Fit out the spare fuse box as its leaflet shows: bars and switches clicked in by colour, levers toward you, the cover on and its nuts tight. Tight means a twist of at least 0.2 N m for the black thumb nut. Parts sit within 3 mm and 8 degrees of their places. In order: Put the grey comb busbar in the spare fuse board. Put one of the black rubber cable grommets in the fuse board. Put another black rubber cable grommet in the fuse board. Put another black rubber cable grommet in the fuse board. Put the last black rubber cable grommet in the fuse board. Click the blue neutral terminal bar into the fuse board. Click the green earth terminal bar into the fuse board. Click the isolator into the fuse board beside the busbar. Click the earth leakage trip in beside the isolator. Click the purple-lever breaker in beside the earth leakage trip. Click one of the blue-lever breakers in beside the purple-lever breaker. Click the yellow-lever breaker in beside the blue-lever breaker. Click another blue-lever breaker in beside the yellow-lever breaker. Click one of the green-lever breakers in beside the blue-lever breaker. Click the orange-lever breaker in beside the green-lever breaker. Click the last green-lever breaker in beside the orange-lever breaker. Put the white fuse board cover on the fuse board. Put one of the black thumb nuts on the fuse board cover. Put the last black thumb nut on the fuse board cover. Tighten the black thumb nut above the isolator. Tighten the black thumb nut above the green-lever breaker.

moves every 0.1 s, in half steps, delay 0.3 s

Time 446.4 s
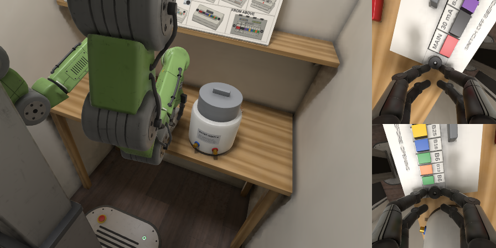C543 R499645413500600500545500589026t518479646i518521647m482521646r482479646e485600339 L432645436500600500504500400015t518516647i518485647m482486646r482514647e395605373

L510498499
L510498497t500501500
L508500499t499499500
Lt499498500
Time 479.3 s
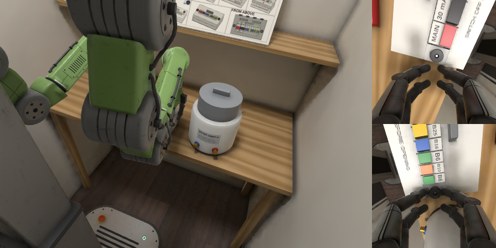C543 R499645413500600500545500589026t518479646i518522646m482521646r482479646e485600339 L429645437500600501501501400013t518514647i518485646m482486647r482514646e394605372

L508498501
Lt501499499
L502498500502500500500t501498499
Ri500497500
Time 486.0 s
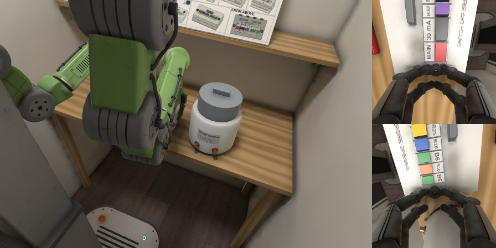C543 R499645413500600500545500589026t518479646i518521647m482521646r482479646e485600339 L436645438500600500463500407019t519521646i518486646m482493643r482508643e397604376

Lt500502499i500498499m500499500r500501500
Lm500501500r500499500
Li500497500m500499501r500501501
Lt499500501i500496501m500492502r500507502
Lt499499502m500491502r500508502
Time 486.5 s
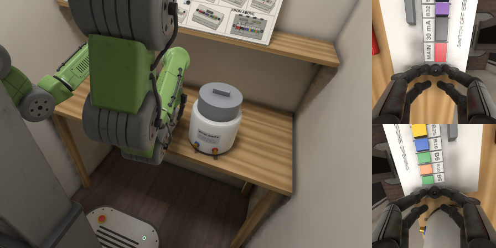C543 R499646413500600500545500589026t518479646i518521646m482521646r482479646e485600339 L436645438500600499463499407024t519524645i518483646m482488645r482513644e397605376

Lt499498501
Lt500497500
L496498499500494500500t500498500i500499500
L492498497502480500500
L490498497502466500500
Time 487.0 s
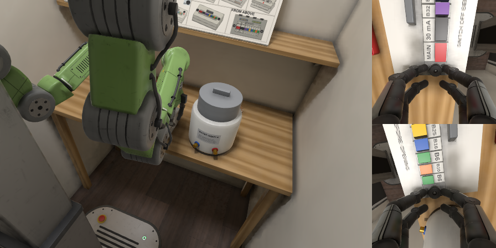C543 R499646413500600500545500589026t518479646i518521646m482521646r482479646e485600339 L437645438500600499463499407026t518523647i518480647m482480647r482521646e397605376

L491498495500462500500t500498500r500499500
L495498495500462500500
L497500492500462500500
L499500494500468500500t500497499
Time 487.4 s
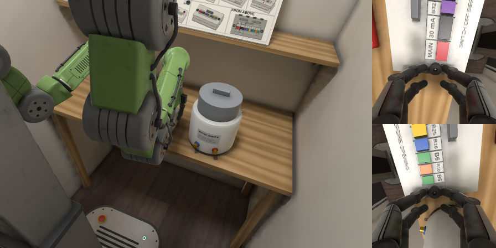C543 R499646413500600500545500589026t518479646i518521646m482521646r482479646e485600339 L435645437500600500479500402027t518522647i518479647m482479647r482521646e396605375

L499498496500482500500
hold
hold
L499500496500498500500i500502500m500502500r500498500
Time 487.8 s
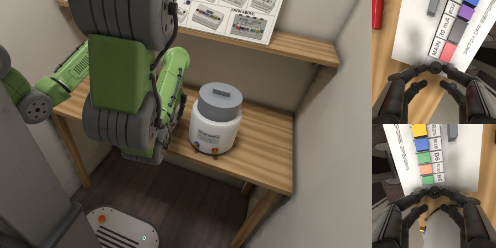C543 R499646413500600500545500589026t518479646i518521646m482521646r482479646e485600339 L435645436500600500503500400026t518522647i518479647m482479647r482520646e396605374

Ri500498500 L499500494500496500500t500499500i500505500m500505500r500495500
L499500494i500505500
Li500505500m500505500r500495500
Li500501500m500505500r500495500
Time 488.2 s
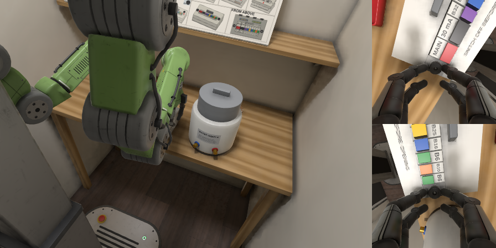C543 R499646413500600500545500589026t518479646i518521646m482521646r482479646e485600339 L435645436500600500505500400025t518521647i518480647m482480647r482519646e396605374

Lm500505500r500495500
Lm500505500r500495500
Ri500498499 Lm500505500r500495500
Lm500505500r500495500
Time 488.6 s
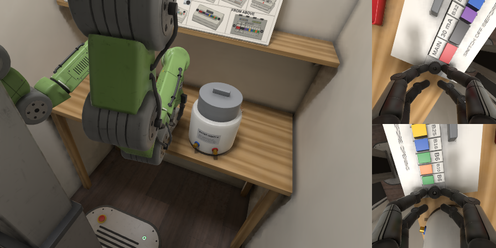C543 R499645413500600500545500589026t518479646i518521647m482521646r482479646e485600339 L435645436500600500506500400022t518521647i518482647m482486647r482514647e395605373

Lm500505500r500495500
Lm500505500r500495500
Lt500488496i500518493m500515492r500485492
Lt500476490i500533483m500529481r500471481
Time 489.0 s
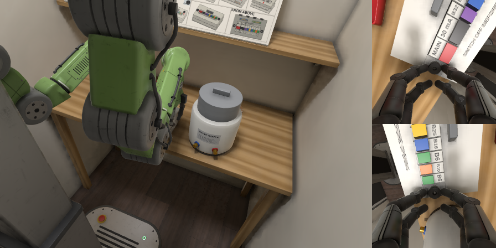C543 R499646413500600500545500589026t518479646i518521647m482521646r482479646e485600339 L435645436500600500506500400023t518521647i518482647m482491647r482508647e395605373

Lt500469483i500543472m500539469r500462469
Lm500537471r500463471
L499500496t500470483i500543472m500538471r500463471
Lt500471484
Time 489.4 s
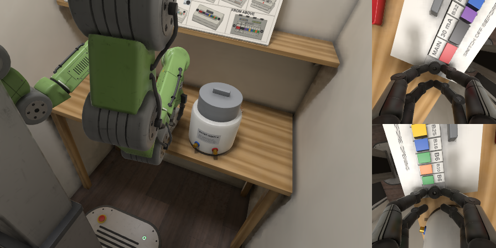C543 R499646413500600500545500589026t518479646i518521646m482521646r482479646e485600339 L435646436500600500506500400017t519517646i518484646m482495645r482504645e395605373

hold
hold
L498498500500516500500
L498498502500528500500
L498500502500524500500
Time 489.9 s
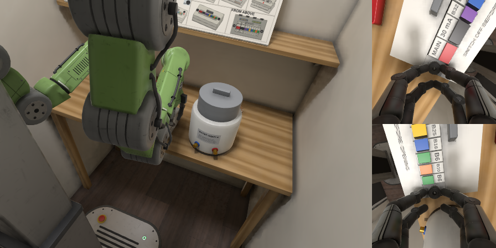C543 R499646413500600500545500589026t518479646i518521646m482521646r482479646e485600339 L435646436500600500506500400017t519517646i518484646m482495645r482504645e395605373

hold
hold
L500498500500516500500
L500498502500530500500
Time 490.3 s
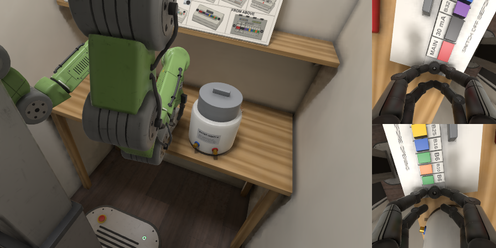C543 R499645413500600500545500589026t518479646i518521646m482521646r482479646e485600339 L435646436500600500492500400017t520517646i518484646m482495645r482504645e396605374

L500500502500526500500
hold
hold
Lt498477489i501534481m500530480r500470480
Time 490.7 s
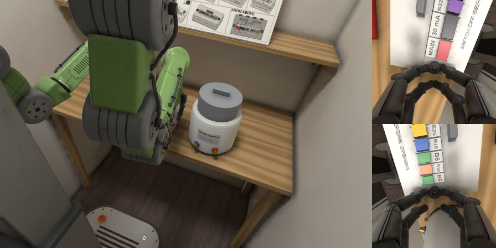C543 R499646413500600500545500589026t518479646i518521646m482521646r482479646e485600339 L435646437500600500480500402017t520517646i518484646m482495645r482504645e396605374

Lt499492498i500513496m500511495r500489495
Lt500501500i500500501m500499500r500501500
Lt500501500i500499500
Lt500501499i500499499m500499499r500501499
Lt500502499i500498499m500499499r500501499
Lt499505500i500495500m500494500r500507500
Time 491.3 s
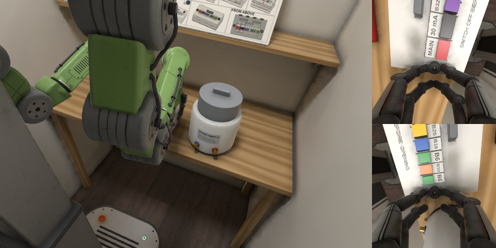C543 R499646413500600500545500589026t518479646i518521646m482521646r482479646e485600339 L435645437500600500479500402021t521519646i518482647m482493646r482506646e396605374

Lt499507501i500495500m500487501r500513501
Lt499504501i500495500r500513501
Lt499500501i500496500m500491501r500510501
Ri500497500 Lt499497500
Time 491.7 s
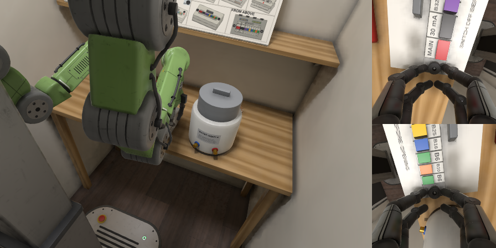C543 R499646413500600500545500589026t518479646i518521646m482521646r482479646e485600339 L435646437500600500478500402029t520524646i518479646m482487646r482512645e396605374

Lt499497500m500498500
Li500502500m500501500r500498500
Lt500493498i500511497m500510497r500489497
Lt500499500i500503500m500499500r500501500
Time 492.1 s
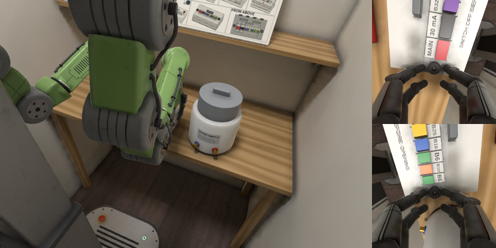C543 R499645413500600500545500589026t518479646i518521647m482521646r482479646e485600339 L435646437500600500478500402032t519523647i518475646m482479647r482521646e396605374

hold
Ri500498499 Lt500502501
R500498498 L500496498
R499486496500506500500 L500484498
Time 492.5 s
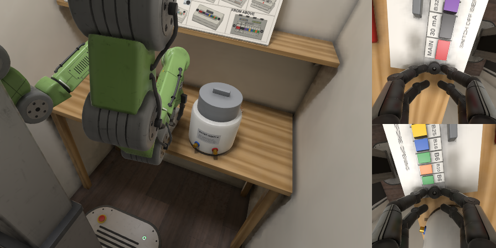C543 R499645413500600500545500589025t518479646i518521647m482521646r482479646e485600339 L435646437500600500478500402025t519521646i518479646m482481646r482519646e396605374

R499470494 L499470496
R496450488502504500500 L496452488
R493438479i500499500 L491440479
R483440452i500501500 L481440452
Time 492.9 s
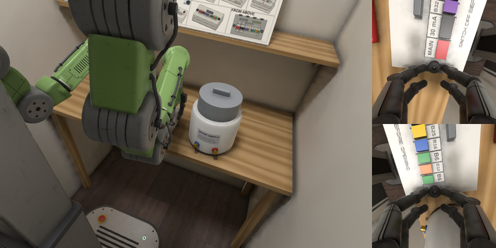C543 R499643412500600500547500588025t518479646i518520646m482521646r482479646e485599339 L435643437500600500478500402027t519522647i518479646m482478646r482522646e396604375

R474450427 L474448427500500500500
R474464427i500502500 L474464427
R480476446 L480478446
R490490471 L490490471
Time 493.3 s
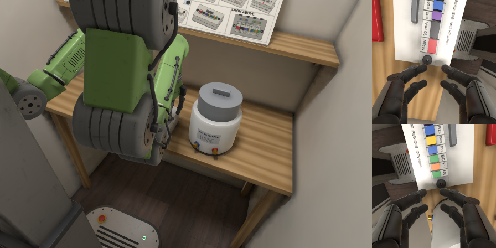C543 R496631404500600501548499588025t518479646i518520646m482521646r482480646e483595332 L431631428500600500478500402027t519522647i518479646m482478646r482522646e392597368

R496498488 L496496488
R500500498
hold
hold
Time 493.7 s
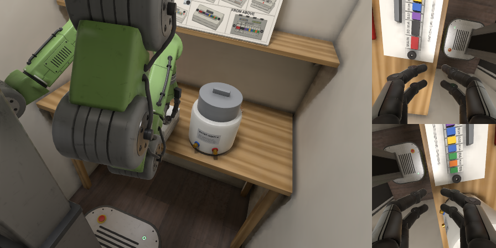C543 R493628396500600501548499588026t518479646i518521646m482521646r482480646e482593325 L429628420500600500478501402027t519522647i518479646m482478646r482522646e388594362

hold
hold
hold
L500500498
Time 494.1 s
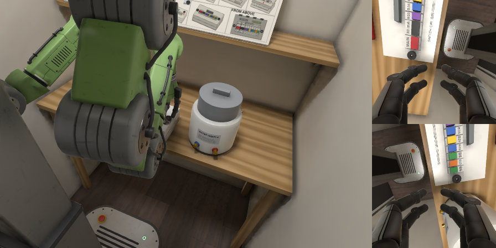C543 R493628396500600500548500588026t518479646i518521646m482521646r482480646e482593325 L429628421500600500478500402027t519522647i518479646m482478646r482522646e388594362

hold
hold
hold
hold
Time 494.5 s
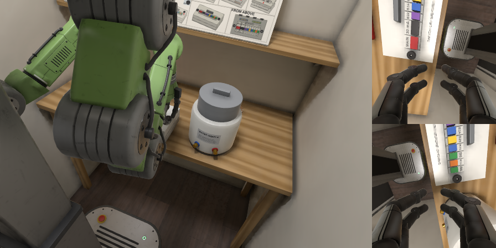C543 R493628396500600500548500588026t518479646i518521646m482521646r482480646e482593325 L429628420500600500478500402027t519522647i518479646m482478646r482522646e388594362

hold
hold
hold
hold
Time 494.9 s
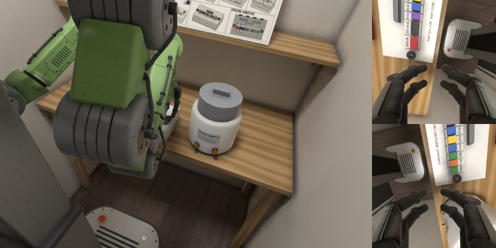C543 R493628396500600500548500588026t518479646i518521646m482521646r482480646e482593325 L429628420500600500478500402027t519522647i518479646m482478646r482522646e388594362

hold
hold
hold
hold
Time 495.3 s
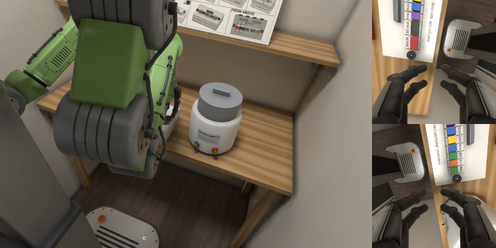C543 R493628396500600500548500588026t518479646i518521646m482521646r482480646e482593325 L429628420500600500478500402027t519522647i518479646m482478646r482522646e388594362

done
